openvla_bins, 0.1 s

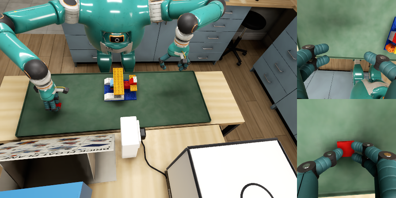R -425 24 825, -14 54 83, 7 84 -54, 14, tips 0 -15 145, 12 16 146, -12 16 146. L 112 -146 844, -12 53 84, -98 5 -18, 59, tips 0 39 137, 12 -37 138, -12 -37 139. Base. Camera 778, 12 -54 -83

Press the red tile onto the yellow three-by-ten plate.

132 124 124 128 128 127 0 128 129 128 128 128 128 128 128 128 128 128 128 128 128 128 121 128 128 128 128 128 128 128 128 128 128 128 128
